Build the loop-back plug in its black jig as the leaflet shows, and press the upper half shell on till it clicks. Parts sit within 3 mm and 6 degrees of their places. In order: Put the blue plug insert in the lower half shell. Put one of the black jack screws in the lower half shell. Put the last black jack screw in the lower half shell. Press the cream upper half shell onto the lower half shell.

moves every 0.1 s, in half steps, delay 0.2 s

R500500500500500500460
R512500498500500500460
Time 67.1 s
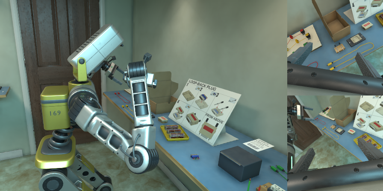C516 R499551474507542590598512486110e501590388 L468574605580559513486539409110e385602600

R534500496500500500460
R554508495499512506484
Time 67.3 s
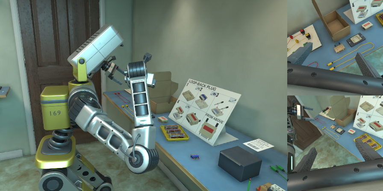C516 R500551474507542590598512486069e501590388 L468574605580559513486539409110e385602600

R568520493498528514500
R567528491497540521500
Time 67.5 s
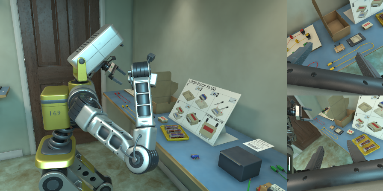C516 R505552474510542590598514483053e501591388 L468574605580559513486539409110e385602600

R557534490498546525500
R547536492496550525500
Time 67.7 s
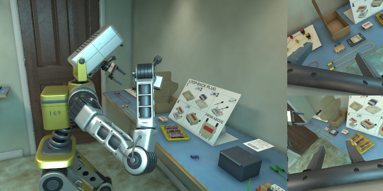C516 R513555473519544588593521469053e499591385 L468574605580559513486539409110e385602600

R543536493496550525500
R543536493498550525500e502488498
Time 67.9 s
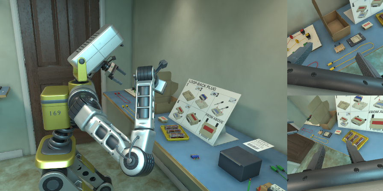C516 R518559472530548582583529452053e497590383 L468574605580559513486539409110e385602600

R543538491498550525500
R541536491496550525500
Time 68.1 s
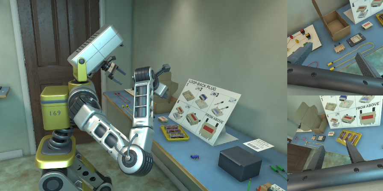C516 R523563471541552575569536438053e497588382 L468574605580559513486539409110e385602600

R541536489496550527500
R541538489498548527500
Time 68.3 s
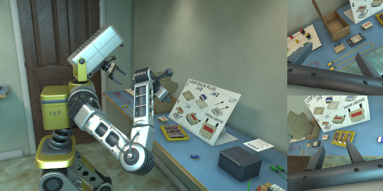C516 R528567470549558566553541425053e498587383 L468574605580559513486539409110e385602600

R539538489498548525500
R537538490496550525500
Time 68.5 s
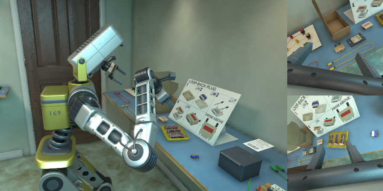C516 R532571469554563556534544417053e501586385 L468574605580559513486539409110e385602600

R537538490496550527500e528486532
R537538490496550527500e521468519
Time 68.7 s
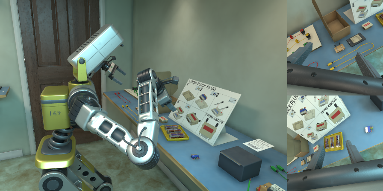C516 R536576468557569544513545412053e504585389 L468574605580559513486539409110e385602600

R535536488496548525500e516454510
R535536488498548525500e514456510
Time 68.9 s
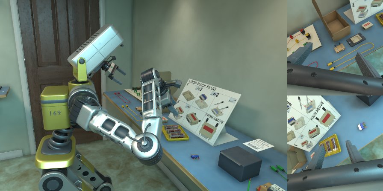C516 R541580467557576533492544411053e506582392 L468574605580559513486539409110e385602600

R535538488498550527500e515456518
R533538490496550527500e515452518
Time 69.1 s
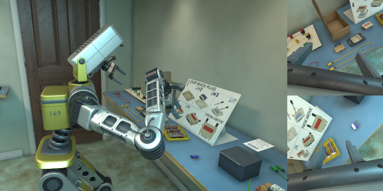C516 R544584466554581521472542414053e508577393 L468574605580559513486539409110e385602600

R531538491496548525500e516456522
R529538491498548525500e517468528 Le500500500
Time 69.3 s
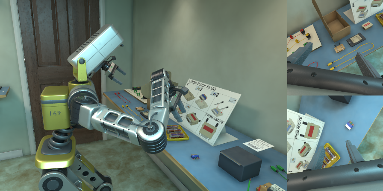C516 R548588465548587510452536420053e509572395 L468574605580559513486539409110e385602599

R529536493498548527500e515470532
R529536493496548527500e516466538
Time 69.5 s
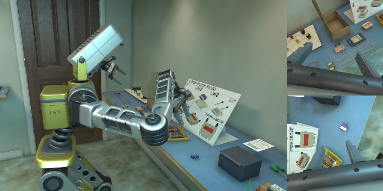C516 R552592464541591501435530431053e511568398 L468574605580559513486539409110e385602599

R529536493496548525500e514472536
R529540493498548525500e515484540
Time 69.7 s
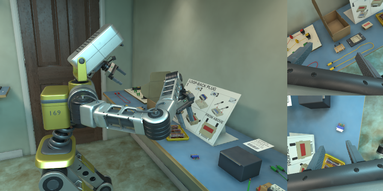C516 R555596463531595493420522444053e513564402 L468574605580559513486539409110e385602600

R529550493498548525500
R526566496497542521500
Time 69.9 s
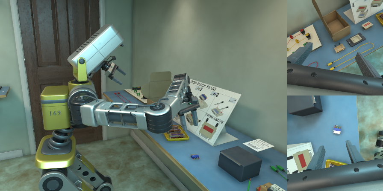C516 R558601462520597487409513460053e514562406 L468574605580559513486539409110e385602600

R518580497497532517500
R510574498499520508500
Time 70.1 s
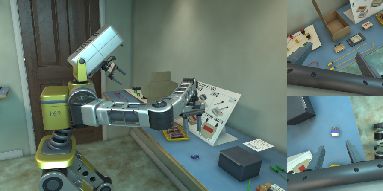C516 R561608462509598484403504475053e516565411 L468574605580559513486539409110e385602600

R504556499500508502500
R502532500
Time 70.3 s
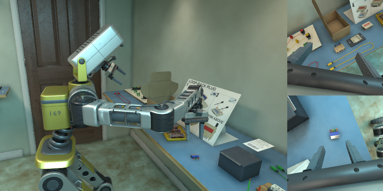C516 R562616462503598482401500483053e517568413 L468574605580559513486539409110e385602600

hold
R500500500
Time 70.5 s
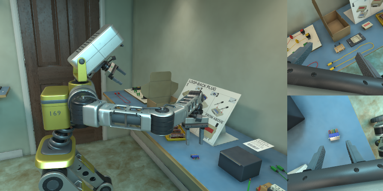C516 R562620461503598482401500484053e517570413 L468574605580559513486539409110e385602600

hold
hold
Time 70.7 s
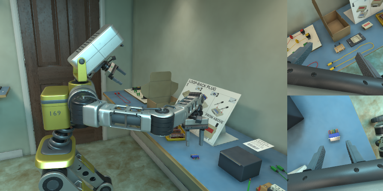C516 R562620461503598482401500484053e517570413 L468574605580559513486539409110e385602600

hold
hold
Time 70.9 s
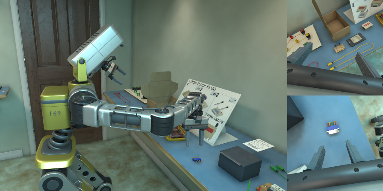C516 R562620461503598482401500484053e517570413 L468574605580559513486539409110e385602600

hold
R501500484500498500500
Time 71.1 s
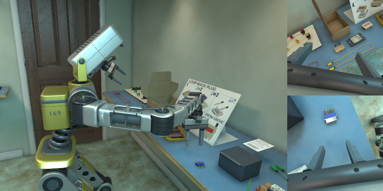C516 R562620461503598483401500484053e517570413 L468574605580559513486539409110e385602600

R503500467500496500500
R504502453500496500500
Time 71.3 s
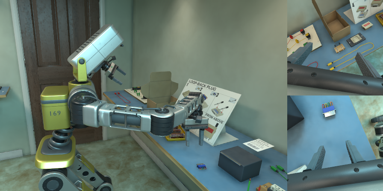C516 R562620460503598482401500483053e517570412 L468574605580559513486539409110e385602600

R507502446500496500500
R506500452500496500500
